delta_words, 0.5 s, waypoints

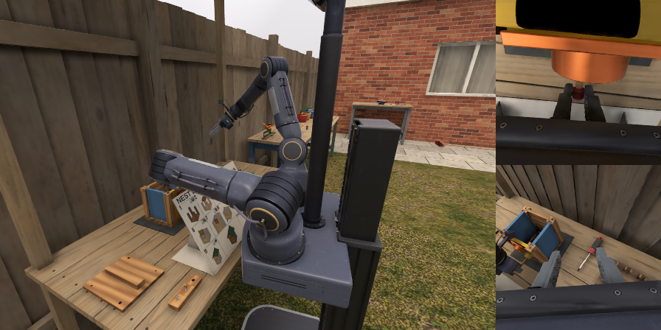R -190 273 1214, -76 64 -11, -15 0 99, 50. L -239 583 929, 2 100 0, 40 0 92, 16. Base. Camera 641, 0 35 94, 100 0 0

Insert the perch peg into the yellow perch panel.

R right 1 near 1 tipaway 0 L left 6 away 3 tipleft 1 close 16 B500500500
